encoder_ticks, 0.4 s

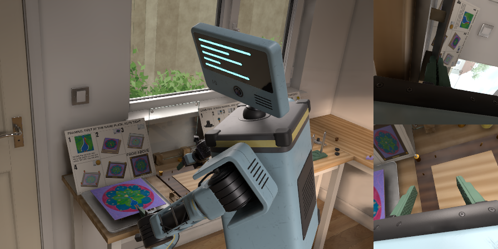R joints 76 71 -97 119 18 -70 -75, 448 -419 122, 57 -35 -74, -53 -85 -1, 80. L joints 61 1 -115 58 -62 -60 47, 504 -95 36, 86 -51 0, 0 0 100, 2. Torso joints 484. Base. Camera -225 1165 1051, 37 -85 -38, -90 -43 8
2918,2853,944,3406,2249,1250,1195,80,2746,2059,736,2713,1346,1366,2584,2,484,0,0,2048

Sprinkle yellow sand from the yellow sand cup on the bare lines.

2903,2936,959,3284,2264,1429,1131,80,2746,2059,736,2713,1346,1366,2584,0,484,0,0,2048
